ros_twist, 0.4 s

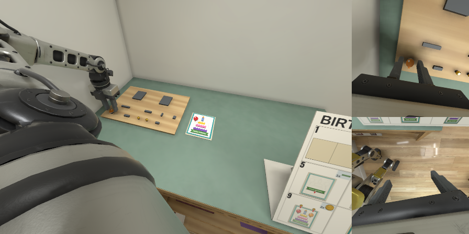R 319 -271 1037, 0 0 -100, 71 -71 0, 100. L 211 651 883, 0 0 -100, 52 -86 0, 35. Base. Head 49 44. Camera 94 62 1322, 47 55 -69, 75 -66 0

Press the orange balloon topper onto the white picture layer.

right_twist: {linear: {x: 0.000, y: 0.000, z: 0.000}, angular: {x: 0.00, y: 0.00, z: 0.00}}
right_gripper: {position: 0.100}
left_twist: {linear: {x: 0.002, y: -0.001, z: -0.004}, angular: {x: 0.00, y: 0.00, z: 0.00}}
left_gripper: {position: 0.014}
cmd_vel: {linear: {x: 0.000, y: 0.000}, angular: {z: 0.000}}
head: {pan: 0.00, tilt: 0.00}
